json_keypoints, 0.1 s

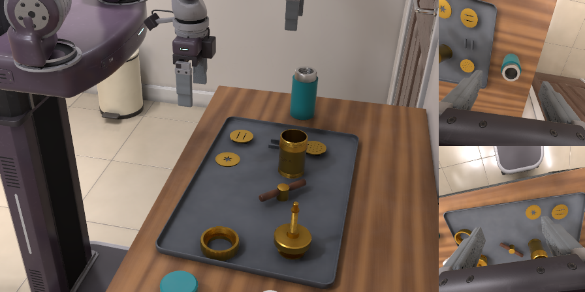R 332 -108 220, 0 0 -100, 0 100 0, 94. L 492 223 269, 0 0 -100, 0 100 0, 94. Base. Camera 642 -1090 749, -21 81 -55, 97 25 0
{"right": {"points": [332.3, -107.9, 339.9, 332.2, -165.0, 220.0, 332.1, -51.0, 219.9]}, "left": {"points": [491.9, 223.3, 389.5, 491.7, 280.2, 269.4, 491.7, 166.2, 269.5]}, "base": [0.0, 0.0, 0.000]}

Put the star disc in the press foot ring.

{"right": {"points": [334.4, -107.4, 338.2, 334.3, -162.9, 218.2, 334.3, -51.9, 218.2]}, "left": {"points": [493.0, 223.1, 389.0, 492.9, 280.1, 269.0, 492.9, 166.1, 269.0]}}
